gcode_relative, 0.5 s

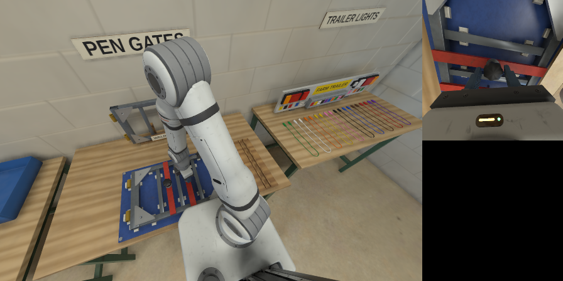R 347 150 74, 0 0 -100, -96 -26 0, 51. Base. Camera -4 126 776, 60 -20 -78, -31 -95 0

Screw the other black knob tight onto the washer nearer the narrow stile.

G91 G1 X-0.8 Y-0.6 Z-0.5 A0.0 B-0.1 C63.9 S50.6
